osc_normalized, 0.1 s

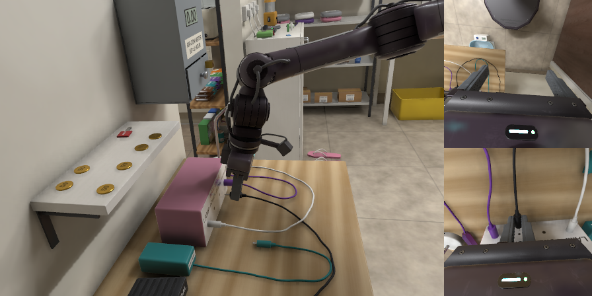R 618 -300 49, 22 0 -98, 0 100 0, 12. L 297 76 362, 0 0 -100, 0 100 0, 110. Base. Camera 467 348 489, 23 -87 -44, -97 -21 -10

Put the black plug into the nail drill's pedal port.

[0.012, -0.003, -0.001, 0.000, 0.000, 0.000, 0.99, 0.000, 0.000, 0.000, 0.000, 0.000, 0.000, -1.00, 0.000, 0.000, 0.000]
